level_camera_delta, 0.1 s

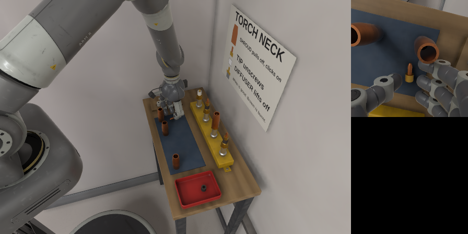R -29 707 695, 1 100 -3, -43 4 90, 23, tips 0 -24 176, 30 22 178, 0 22 178, -30 22 178. Base. Camera 1611, -2 73 69, 100 3 0

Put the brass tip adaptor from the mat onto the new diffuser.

R500510500500500500499t500500500i500500500m500500499r500500500 B500500500
